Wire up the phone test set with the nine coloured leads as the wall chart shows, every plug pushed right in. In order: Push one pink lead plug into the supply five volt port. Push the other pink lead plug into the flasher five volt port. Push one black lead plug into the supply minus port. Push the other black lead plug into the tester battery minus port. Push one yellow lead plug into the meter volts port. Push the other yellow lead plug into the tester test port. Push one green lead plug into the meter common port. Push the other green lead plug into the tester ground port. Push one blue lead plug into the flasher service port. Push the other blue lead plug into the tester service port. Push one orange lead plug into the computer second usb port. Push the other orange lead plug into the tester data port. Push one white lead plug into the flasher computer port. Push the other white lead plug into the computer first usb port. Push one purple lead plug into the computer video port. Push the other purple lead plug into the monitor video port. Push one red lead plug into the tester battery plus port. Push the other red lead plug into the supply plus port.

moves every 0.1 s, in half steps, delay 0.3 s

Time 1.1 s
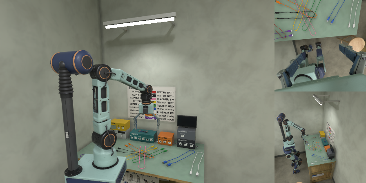C508 R516608530500600500598500481138e454508474

hold
B501503496
B503509486
B506517474
B509524465
B511528459
B510528459
B508523465
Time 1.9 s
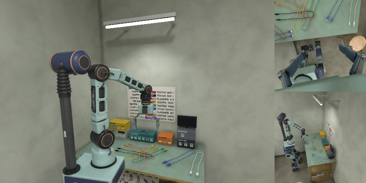C508 R515608529500600500597500476138e451508476

B506517474
B503508487
hold
hold
hold
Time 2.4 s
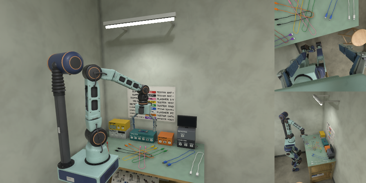C508 R511608528501600500593499464138e441508484

hold
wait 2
R500506500
R500518500e500518500
R500532500e499536498
R500544500e500544500
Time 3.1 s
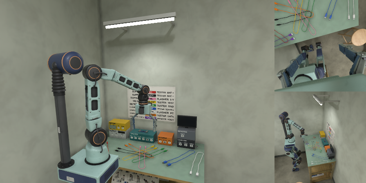C508 R511608527501600500593500464138e441508484

R500554500e504542502
R500550500e502540503
R500540500e500540500
R500538500e499540498
R500540500e499542498
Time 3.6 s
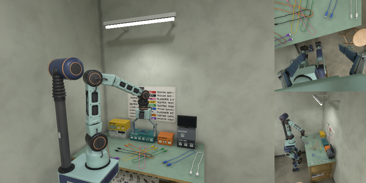C508 R511618527501600500593499464138e441516485

R500540500e499542498
R500542500e500542500
R500538500e497542500
R500524500e495538496
R500508500
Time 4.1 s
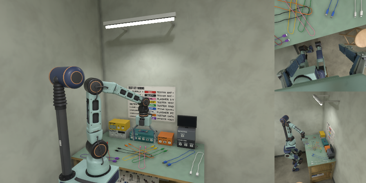C508 R511629527501600500593499464138e441527485

hold
R500500500
hold
hold
R501502502
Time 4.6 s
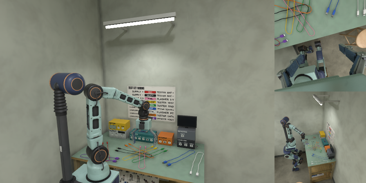C508 R511635527501600500593499464138e441534484

R505502509
R511506524502498499500
R519510544503496498500
R524516567505494496500
R530524591505494494500
R530532611508492494500
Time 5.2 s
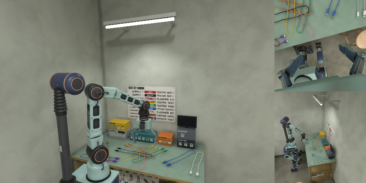C508 R513636531501600501594499465138e444534487

R527538629511490494500
R519546642511490494500
R508554656512490493500e550530587
R495562659514490495500e541536592
R481566662515490496500e536544591
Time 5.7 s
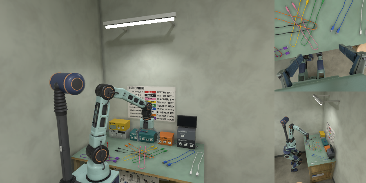C508 R520642556504600506596498471138e456537498

R470570653515492496500e528548588
R460566638514492499500e517546581
R455562621514492499500e510544571
R456558606513494500500
R458548583510496500500
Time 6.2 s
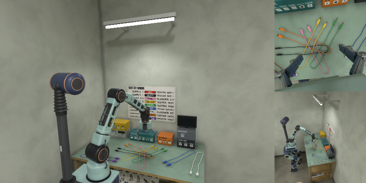C508 R517659598506598516598497479138e468548523

R467534559509496498500
R479522534507498499500
R491510515
hold
hold
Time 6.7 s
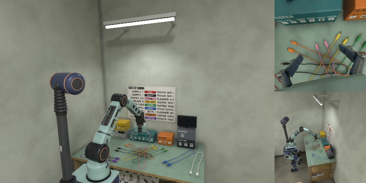C508 R506673623505597525599499484138e469559539

hold
R500502500500498500460
R498502501500498500460
R498502501500498500460
R497502502500500500460
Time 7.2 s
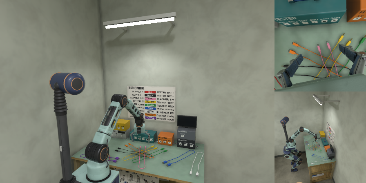C508 R505675625505596527599500484138e470559540

R498504501501500502460
R498504501501498502460
R498502501500498500460
R497502502500498500460
R497502500500500500462
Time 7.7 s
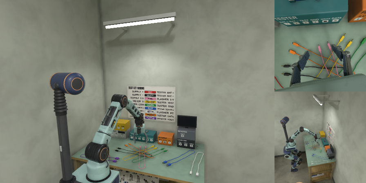C508 R504675626504596527599500485087e470560540

R497506500500500500500
R497520502503498500500
R495534504503496500500
R497538502
R497532502
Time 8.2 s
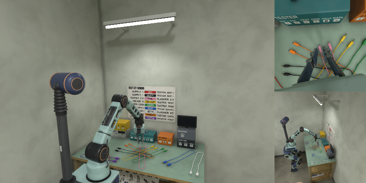C508 R503677626503596528599500487020e471561541

R500520500
R500506500500500500480
hold
hold
hold
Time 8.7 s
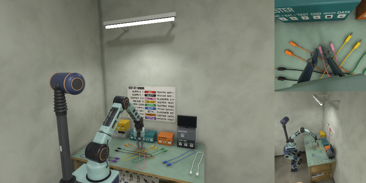C508 R503684627503596528599501488020e472563543

hold
hold
R500496500
R500476500
R500452497
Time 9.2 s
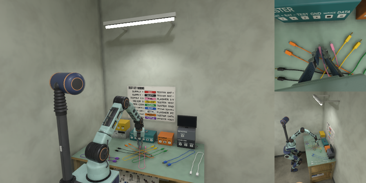C508 R503684627503596528599501488010e472564543

R501422492500502500500
R505398486500506500500
R506380475498512501500
R509376465498516501500
R510374461498518501500
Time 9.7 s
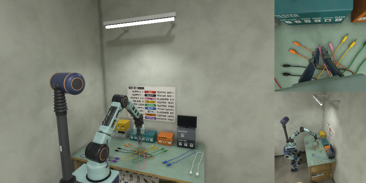C508 R503671625503596529599500487010e469556536

R509374460498518501500
R509372463497518500500
R509368463499518498500
R510370464500516500500
R510370464498514501500
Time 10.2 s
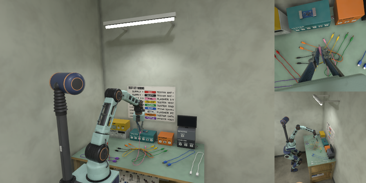C508 R505638616507596528596501472010e460544521

R510372467498514501500
R510370467498514501500
R510368467500514500500
R508372471502512499500
R508374474506512495500
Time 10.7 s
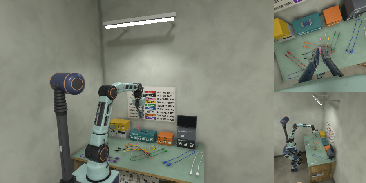C508 R508602606511596526591501458010e455539511

R507376477509510493500
R504378482515506491500
R503384488520504490500
R500388490525504486500
R499392493528502483500
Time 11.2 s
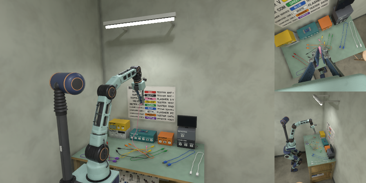C508 R509567598518593531586500449010e454538509

R499396496529502482500
R500398497531500481500
R499398498531500481500
R498400497531500481500
R497404500531500481500
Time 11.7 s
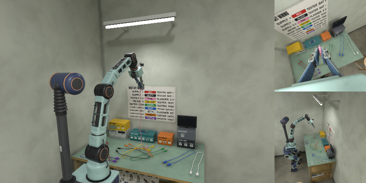C508 R509540596530582549585501447010e451537503

R498404497531500481500
R499406498531500481500
R500410500529500482500
R499412498529500482500
R499412498529500482500
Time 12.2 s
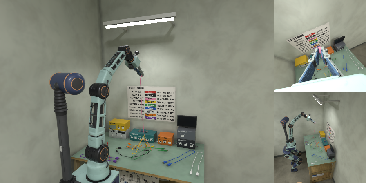C508 R509513595542559569585501447010e446535494

R499412498529500482500
R500416500526500482500
R500432500522500486500
R500452500517500489500
R502474499
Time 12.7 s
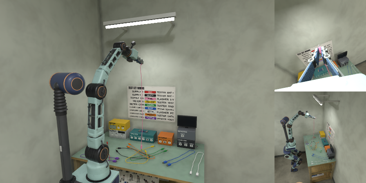C508 R508487595550528582585501448010e443534489

hold
R501500502
hold
hold
hold
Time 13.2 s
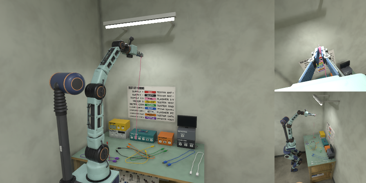C508 R508478595551517584585500448010e443534488

hold
hold
hold
hold
hold
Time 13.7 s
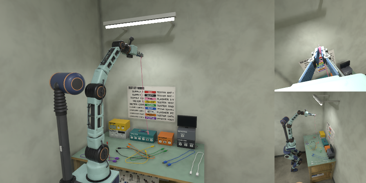C508 R508478595551517584585500448010e443534488

hold
hold
hold
hold
hold
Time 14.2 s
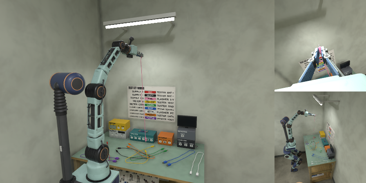C508 R508478595551517584585500448010e443534488

hold
hold
hold
hold
hold
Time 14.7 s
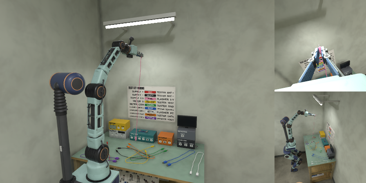C508 R508478595551517584585500448010e443534488

hold
hold
hold
hold
hold
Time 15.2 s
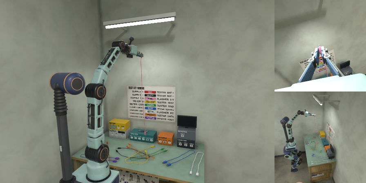C508 R508478595551517584585500448010e443534488

hold
hold
hold
hold
hold
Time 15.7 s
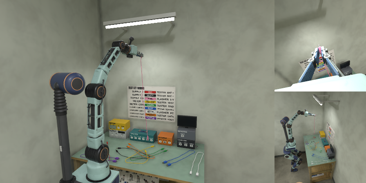C508 R508478595551517584585500448010e443534488

hold
hold
hold
hold
hold
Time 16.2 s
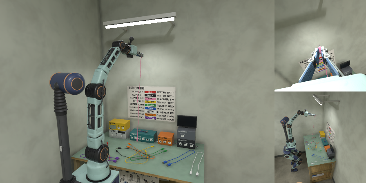C508 R508478595551517584585500448010e443534488

hold
hold
hold
hold
hold
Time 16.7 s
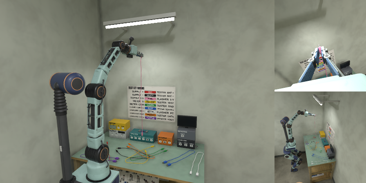C508 R508478595551517584585500448010e443534488

hold
hold
hold
hold
hold
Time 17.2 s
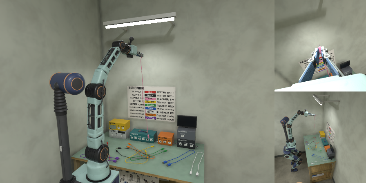C508 R508478595551517584585500448010e443534488

hold
hold
hold
hold
hold
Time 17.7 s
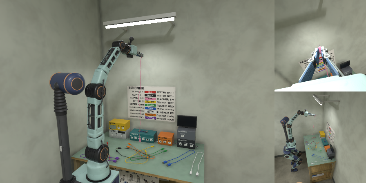C508 R508478595551517584585500448010e443534488

hold
hold
hold
hold
hold
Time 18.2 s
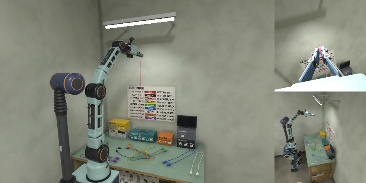C508 R508478595551517584585500448010e443534488

hold
hold
hold
hold
hold
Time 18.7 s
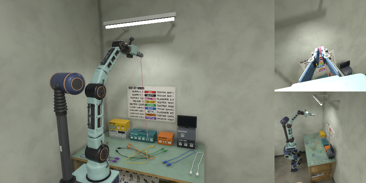C508 R508478595551517584585500448010e443534488

hold
hold
hold
hold
hold
